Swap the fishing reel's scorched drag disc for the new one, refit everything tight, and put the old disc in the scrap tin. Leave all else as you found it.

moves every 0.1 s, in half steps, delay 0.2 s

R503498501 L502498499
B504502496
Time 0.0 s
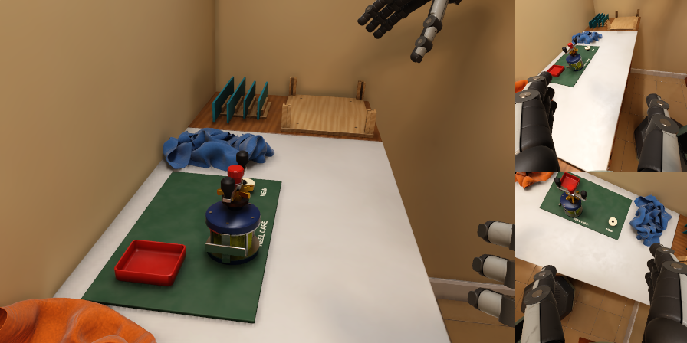C526 R557531439445584497471484594126t500425645i523574647m500574647r477574647e657476482 L557550308477540589597520516126t500576645i523426647m500426647r477426647e638542210

B514506487
B527512476
B539517465
B548520458
B552522454
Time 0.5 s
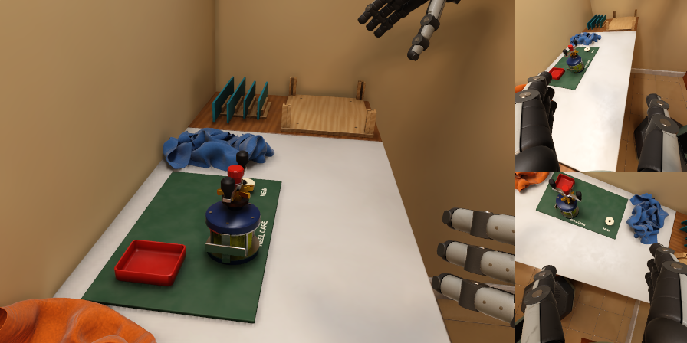C526 R555531441445583501478484596126t500425645i523574647m500574647r477574647e656476477 L546550310483540590597521509126t500576645i523426647m500426647r477426647e618542207

B552522454
B548520457
R508498502 L509496503 B539516464
B528512473
B515506485
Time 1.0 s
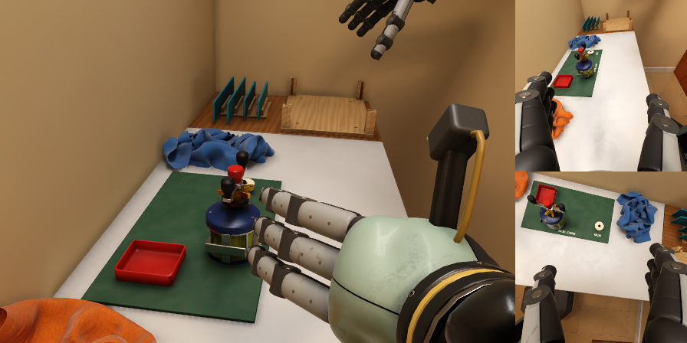C526 R545531444446584510493484598126t500425645i523574647m500574647r477574647e653476464 L515551317498540592598520493126t500576645i523426647m500426647r477426647e572542204

hold
hold
hold
hold
hold
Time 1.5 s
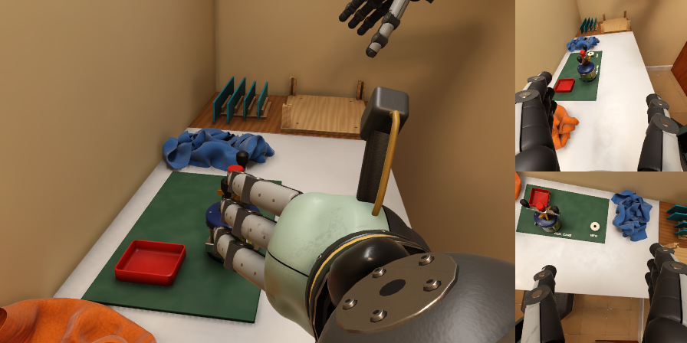C526 R546531446446583511496484599126t500425645i523574647m500574647r477574647e653476462 L513550319500540592597521491126t500576645i523426647m500426647r477426647e565542204

R496500498
hold
hold
hold
hold
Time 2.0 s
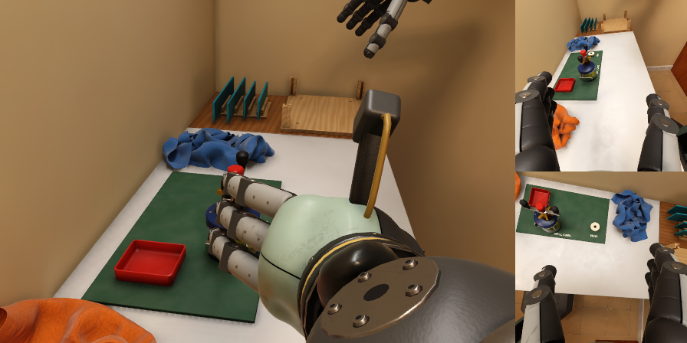C526 R545531446446584511496484599126t500425645i523574647m500574647r477574647e653476462 L512550319501540592598520491126t500576645i523426647m500426647r477426647e565542204

Li500498499r500498499
Li500491496r500491496
Li500483491r500483491
Li500481489r500481489
Li500480487r500480487
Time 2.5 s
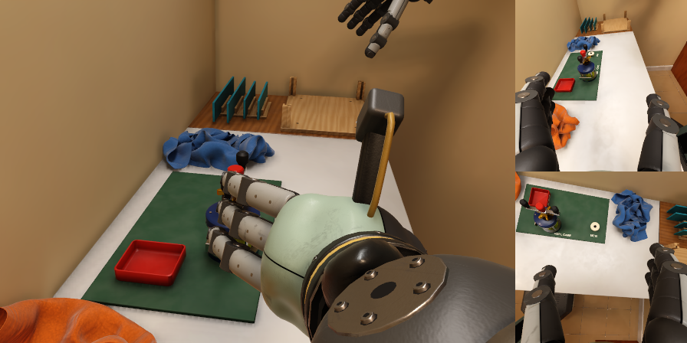C526 R545531446446584511496484599126t500425645i523574647m500574647r477574647e653476462 L512550319501540592598520491126t500576645i523418643m500426647r477418643e565542204

Li500486490r500486490
Li500491493r500491493
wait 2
Ri500502499r500502499
Ri500510496r500510496
Ri500517491r500517491
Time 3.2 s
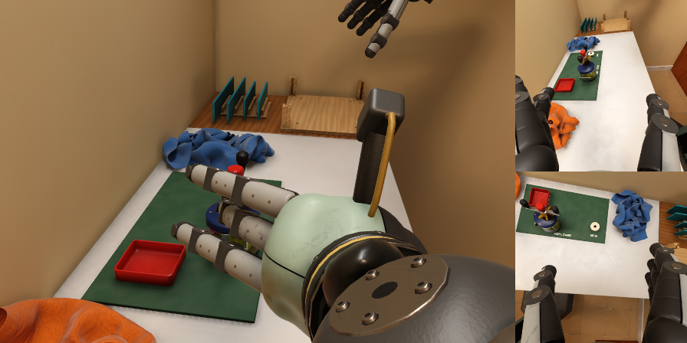C526 R545531446446584511496484599126t500425645i523574647m500574647r477574647e653476462 L512550319501540592598520491126t500576645i523398630m500426647r477398630e565542204

Ri500516491r500516491
Ri500516490r500516490
Ri500515489r500515489
Ri500510492r500510492
Ri500506495r500506495
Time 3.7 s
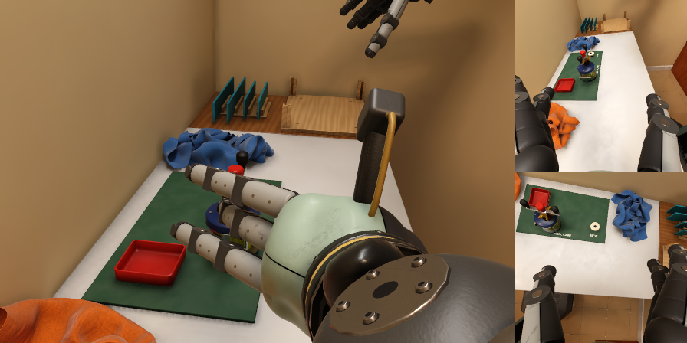C526 R545531446446584511496484599126t500424645i523597634m500574647r477597634e653476462 L512550319501540592598520491126t500576645i523398630m500426647r477398630e565542204

hold
R499500496497506502500t500504500m500497500 L502502503500498500500t500497500m500504500
R496502493491514504500t500507500m500493500 L502506511499494498500t500493500m500507500
R488504486480530506500t500510500m500490500 L503514527499488498500t500490500m500510500
R480508477466548510500t500511500m500490500 L501526545498480497500t500493501m500505501
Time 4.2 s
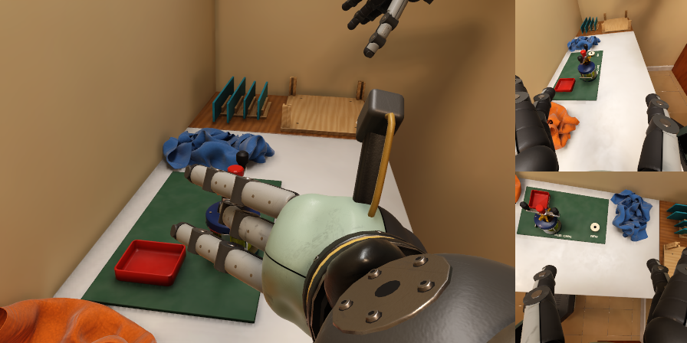C526 R544531445446583511501487599125t500428645i523603629m500570647r477603629e652476463 L512551320499540592598520493125t500573645i523398630m500430647r477398630e565543205

R474510471455564512500t500509500m500490500e458506516 L499540565498470497500t500485503i500502502m500524503r500502502
R471514466449574514500t500508500m500490500e450506518 L501550583499462496500t500502500i500500499m500501500r500500499
R469514463445578514500t500506499m500489499 L501556590502456496500t500500499m500499499
R466514462442580517500t500506499m500489499 L501560597507454496500t500502498
R474510471452564515500t500506500m500489500e443544518 L504548579508462497500t500490501i500499499m500518500r500499499
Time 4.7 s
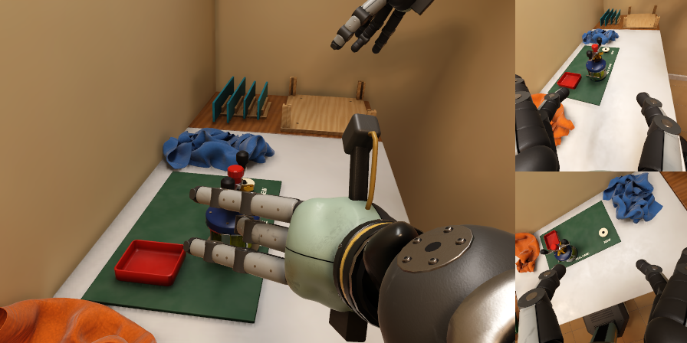C526 R537535438443581511557529577096t500441646i523603629m500554647r477603629e640480468 L511563339474541587596516521106t500565647i523400632m500441648r477400632e567558217

R487504484472536509500t500507500m500489500e469524508 L504530543504478499500t500500499i500496497m500499499r500496497
R498500489488516503500t500508500m500489500e482516505 L504514517503488501500t500501499i500498498r500498498
R499498491492510503500t500509500m500488500 L504508509503492501500i500496496r500496496
R497500492492510503500t500509499m500488500 L502508511503494501500t500502499
R497500495492510503500t500509500m500488500 L502508513503494501500
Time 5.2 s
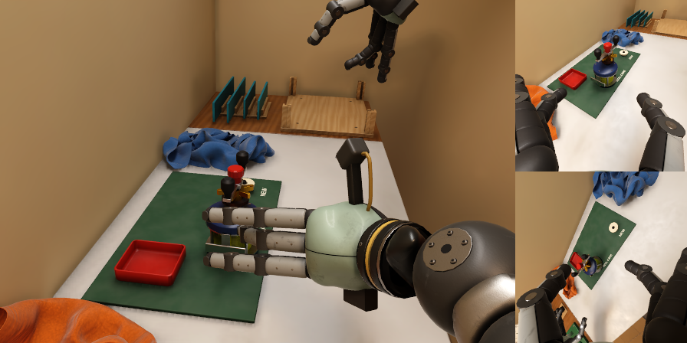C526 R532536433441580510575550544071t500450645i523603629m500538646r477603629e631487471 L511570352457538582590513541106t500563645i523400631m500440647r477400631e575571229

R497502495494510502500t500509500m500495500 L500506512503494501500
R498500494493510500500t500509500m500495500e476528506 L500506512503494501500
R497500492491510501500t500510500m500497500 L500508512503494501500
R500500493492510503500t500511500 L502508511503494501500
R499500496492512503500t500504500m500499500e493510500 L505508511503494501500
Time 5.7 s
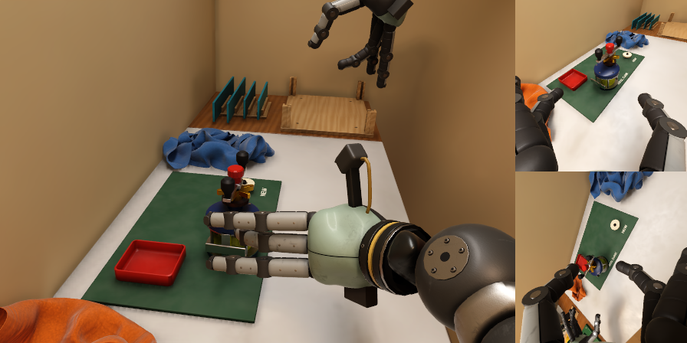C526 R531537432441580510578554533048t500462645i523603629m500527646r477603629e626492472 L510572356453536581588512546107t500563645i523398629m500438647r477398629e580575234

R499500496492512503500t500508498i500499501m500485496r500499501e497496499 L503506512503494501500
R497502492492510503500t500501500i500500499m500499500r500500499e496488501 L502506511503494501500e508508512
R496500491494510502500t500504500m500502501e493492500 L502508511502494499500e511512517
R497500492492510503500t500503501m500507502e488500500 L500508512504494499500e518514524
R487504484476530506500i500504497r500504497e489478498 L501522538510486501500
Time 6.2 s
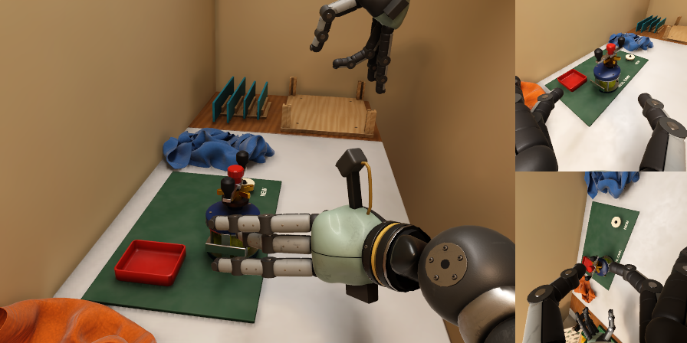C526 R529538431440579510579558521035t500469645i523601631m500522646r477601631e625492472 L510575359448534578585511551107t500563645i523398629m500438647r477398629e583578238

R477508472454558511500i500504496r500504496e478448495 L501544571518472502500
R470512465442572514500e466436491 L504552579521468503500
R468514461439574516500i500501499r500501499 L503546567519472504500
R467514460436576515500 L502532547515480505500
R468514461436574515500 L500518526511488502500
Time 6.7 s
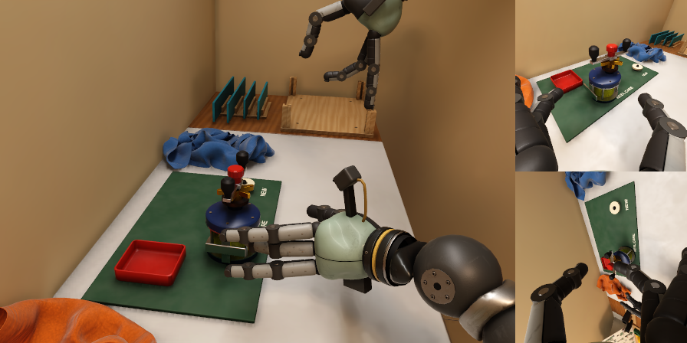C526 R523540424437577510567561456036t500472645i523603629m500526647r477603629e617479470 L510585376432522570572503569108t500563645i523398629m500438647r477398629e599586260

R467512460433574515500 L503508512
R468512461433572515500 L502502503503498501500
R467512464433572515500e446476480
R468514466433572515500
R470514465433570515500
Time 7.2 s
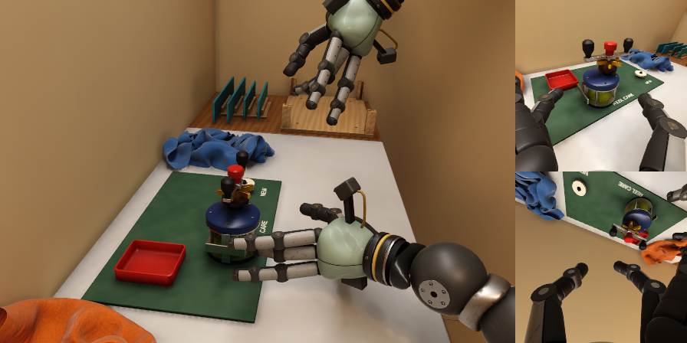C526 R513545414433574510507519402036t500472645i523603629m500526647r477603629e602465463 L509587380428517567568500573108t500563645i523398629m500438647r477398629e602586266

R469512463431570514500
R468512461429570515500
R468512461431568514500
R470512465434564512500e448506479
R472510468438558512500e455512482
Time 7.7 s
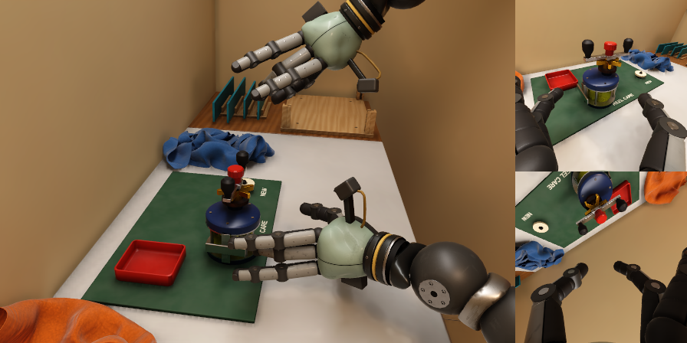C526 R503549405429570509448457427036t500472645i523603629m500526647r477603629e586460455 L509587380428517567568500573108t500563645i523398629m500438647r477398629e602586267

R482508476452544510500
R489504483468528506500
R495500489483516504500
hold
hold
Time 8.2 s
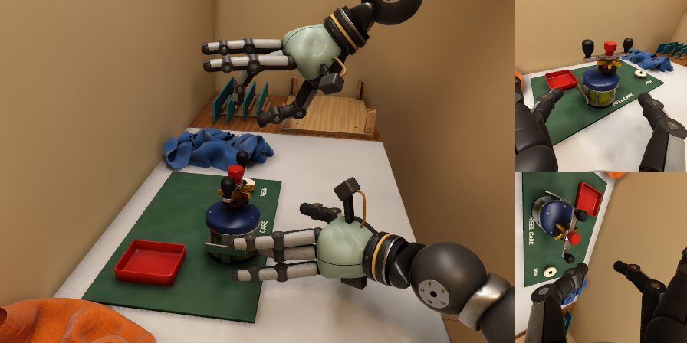C526 R498551400427568509433432471036t500472645i523603629m500526647r477603629e578462451 L509587380428517567568500573108t500563645i523398629m500438647r477398629e602586267

hold
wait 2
R504498495 L502496496
R504496495
hold
hold
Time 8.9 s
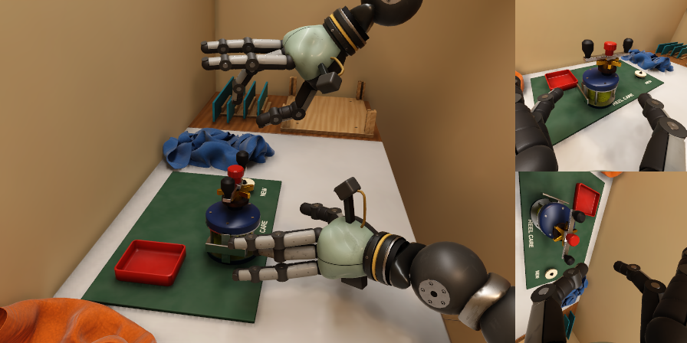C526 R498551400427568509433432471036t500472645i523603629m500526647r477603629e578462451 L509587380428517567568500573108t500563645i523398629m500438647r477398629e602586266

R499500498493506490500 L491508508501500502500
R496502501487512480500 L479516519502500503500
R491500501483516473500 L466524529506500506500
R490500499480518470500 L461530535506500506500
R490500499482520469500 L462524537506500506500
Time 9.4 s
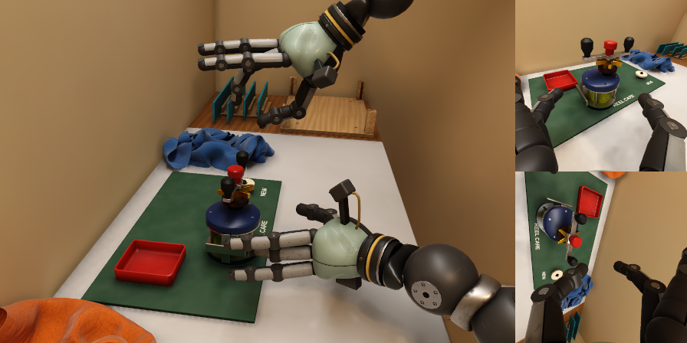C526 R497552400435576508425437480036t500472645i523603629m500526647r477603629e577460449 L506590383428515568568500573108t500563645i523398629m500438647r477398629e599586270

R491502501484522468500 L467516534503500505500
R490502499484522468500 L468508528503500505500
R490502499486522468500 L471504526t500498500m500502500
R490504499486524468500 L475502524502500503500t500494500m500505500
R490504499488524467500 L479500519t500491500m500508500
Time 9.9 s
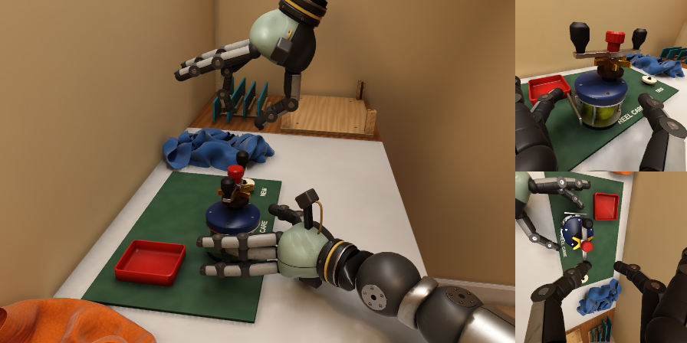C526 R495553401462592505408462506036t500472645i523603629m500526647r477603629e571457443 L496595392427509568568500573108t500563645i523398629m500438647r477398629e591584281

R490508499491524468500 L488500510t500489500m500510500
R491512501494524468500e448530467 Lm500511500
R493518500495520474500e449558483 Lt500494500m500512500
R496524501497514481500e456570495 L503498498t500495500m500512500
R501528502497508488500e470556498 Lt500499501i500501501r500501501
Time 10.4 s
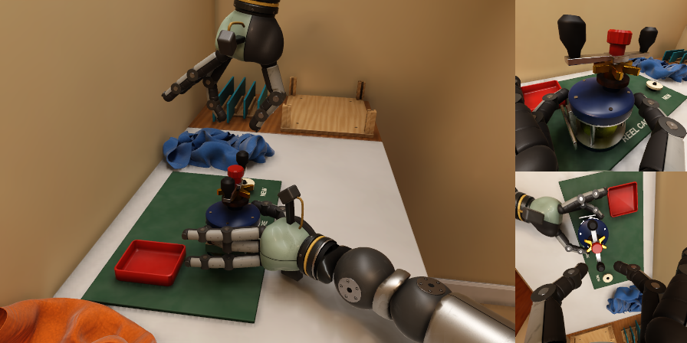C526 R492556401492600501405492530036t500472645i523603629m500526647r477603629e559463436 L492595396427507568568500573086t500553645i523398629m500450647r477398629e588583284

R503526501499504496500e484530498 Lt500483501i500504503m500532496r500504503
R504522499500502500500 Lt500468497i500506505m500551486r500506505
R503518498 Lt500463495i500506505m500555482r500506505
R503512498 Lt500461493i500506505m500557479r500506505
Lt500460492i500506505m500558479r500506505
